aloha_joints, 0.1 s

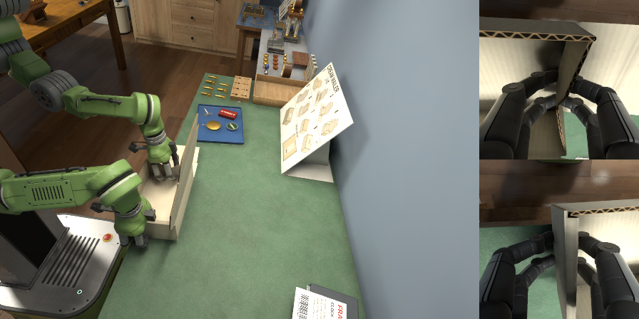R joints -6 -15 70 50 56 -131 -35, 496 -118 847, 0 15 -99, -2 99 15, 3, tips 18 -11 142, 18 8 143, -18 8 143, -18 -11 144. L joints -15 -23 72 56 35 -115 -34, 510 95 845, 20 0 -98, -6 100 -1, 0, tips 17 5 145, 18 -7 145, -18 -6 144, -18 6 145. Torso joints 697. Base. Camera 716 -446 1495, 1 71 -70, 99 10 12
[-0.267, -0.393, 1.258, 0.971, 0.608, -2.006, -0.591, 0.00, 0.017, 0.005, 0.145, 0.018, -0.007, 0.145, -0.018, -0.006, 0.144, -0.018, 0.006, 0.145, -0.103, -0.268, 1.223, 0.876, 0.980, -2.285, -0.618, 0.02, 0.018, -0.011, 0.142, 0.018, 0.008, 0.143, -0.018, 0.008, 0.143, -0.018, -0.011, 0.144, 0.697, 0.000, 0.000, 0.000]

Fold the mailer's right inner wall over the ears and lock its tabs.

[-0.270, -0.396, 1.252, 0.975, 0.599, -1.995, -0.594, 0.00, 0.019, -0.025, 0.123, 0.018, 0.036, 0.111, -0.018, 0.036, 0.109, -0.018, -0.038, 0.109, -0.099, -0.267, 1.217, 0.877, 0.982, -2.280, -0.626, 0.00, 0.018, 0.013, 0.128, 0.018, -0.028, 0.116, -0.018, -0.028, 0.117, -0.018, 0.029, 0.116, 0.697, 0.000, 0.000, 0.000]
